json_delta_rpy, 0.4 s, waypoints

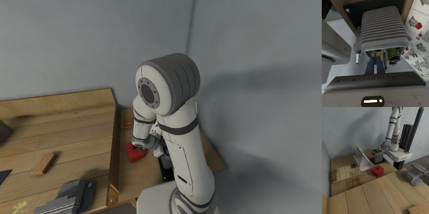R 307 11 188, -5 -69 -72, 100 -5 -1, 7. Base. Camera 7 132 785, 75 -16 -64, -21 -98 0

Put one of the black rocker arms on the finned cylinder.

{"arm": {"position": {"x": 0.4, "y": -0.5, "z": -0.8}, "rotation": {"roll": 0.1, "pitch": 0.3, "yaw": 0.0}, "grip": 0.20}, "base": {"forward": -0.3, "left": 0.0, "turn_left": 0.0}}
